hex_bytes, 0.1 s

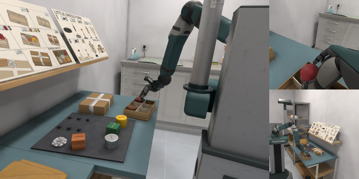R 62 374 1027, -55 83 3, 5 0 100, 38, tips 15 10 124, 15 83 125, 6 43 74. Base. Camera 439, 2 30 95, 100 -6 0

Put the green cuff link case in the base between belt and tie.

8097FA7EF84076477B9B1800800800800800800800800800800800800
